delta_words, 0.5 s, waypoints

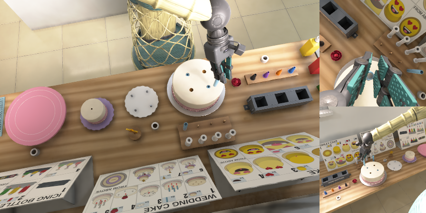R 189 686 358, 26 90 -36, -79 -1 -61, 15. Base. Camera 915, -5 94 33, 100 6 0

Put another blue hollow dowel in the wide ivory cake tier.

R left 32 down 14 away 80 tipaway 1 ccw 2 close 15 B500500500
